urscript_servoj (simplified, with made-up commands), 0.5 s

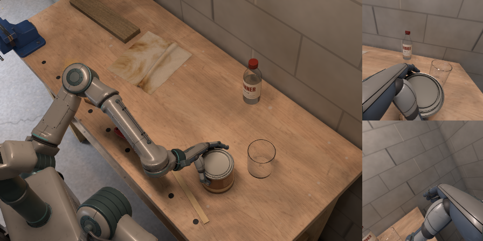R joints 154 -11 -62 126 -99 108 94, 477 -375 251, 59 75 -30, 80 -58 15, 93, tips 15 -10 122, 21 103 119, 4 105 123, -13 105 119, -28 101 98. L joints 119 28 67 118 26 81 -45, 558 -46 95, 44 -57 -69, -79 -61 -1, 93, tips -4 10 115, 21 -115 112, 3 -103 121, -15 -103 118, -29 -112 91. Torso joints 720. Camera 264 -585 1253, 20 54 -82, 87 -48 -11
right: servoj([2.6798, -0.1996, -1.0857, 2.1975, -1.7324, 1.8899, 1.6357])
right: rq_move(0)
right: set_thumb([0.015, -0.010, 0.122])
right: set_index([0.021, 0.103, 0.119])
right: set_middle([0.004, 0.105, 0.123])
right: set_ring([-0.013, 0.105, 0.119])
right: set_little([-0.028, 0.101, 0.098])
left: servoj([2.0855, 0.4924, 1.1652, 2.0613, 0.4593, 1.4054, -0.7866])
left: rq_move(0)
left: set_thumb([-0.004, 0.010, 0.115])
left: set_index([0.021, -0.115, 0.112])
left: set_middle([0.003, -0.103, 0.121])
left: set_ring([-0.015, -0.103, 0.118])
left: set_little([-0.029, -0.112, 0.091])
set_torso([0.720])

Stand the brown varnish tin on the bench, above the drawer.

right: servoj([2.6819, -0.2017, -1.0865, 2.1991, -1.7338, 1.8905, 1.6360])
left: servoj([2.1162, 0.5136, 1.1767, 2.0751, 0.5004, 1.4103, -0.8175])
left: set_thumb([0.011, 0.023, 0.115])
left: set_index([0.021, -0.117, 0.110])
left: set_middle([0.004, -0.120, 0.114])
left: set_ring([-0.013, -0.117, 0.112])
left: set_little([-0.029, -0.113, 0.088])
